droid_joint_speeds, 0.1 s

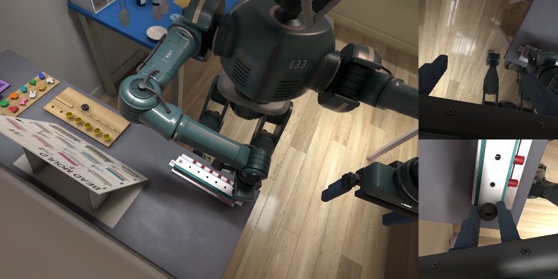R joints 93 6 -104 99 -89 76 169, 367 51 70, 0 0 -100, -97 -24 0, 25. L joints 128 49 -98 98 118 -107 51, 416 242 359, 0 1 -100, 0 -100 -1, 110. Torso joints 363. Base. Camera 635 -37 773, -50 -6 -86, -34 93 13

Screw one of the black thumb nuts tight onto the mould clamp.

[0.00, 0.00, 0.00, 0.00, 0.00, 0.00, 0.02, 0.69, 0.00, 0.00, 0.00, 0.00, 0.00, 0.00, 0.00, 0.00, 0.000, 0.000, 0.000, 0.00]
